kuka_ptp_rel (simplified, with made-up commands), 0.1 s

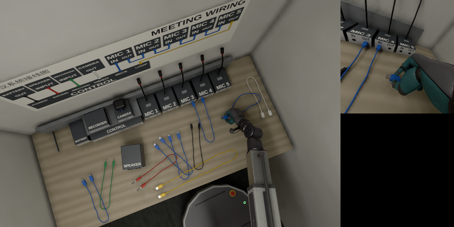R joints 27 72 135 30 -39 -16, 700 -235 41, 12 31 -94, 92 -38 -1, 0, tips 14 37 121, 17 63 122, 7 32 72, -8 28 68, -17 29 62. Torso joints 699. Base. Camera 626 146 1404, 17 -7 -98, -42 -91 0

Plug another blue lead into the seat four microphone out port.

PTP_REL {A1 -1.12, A2 -0.03, A3 -1.3, A4 -4.99, A5 1.63, A6 8.43}
GRIP(0.1)
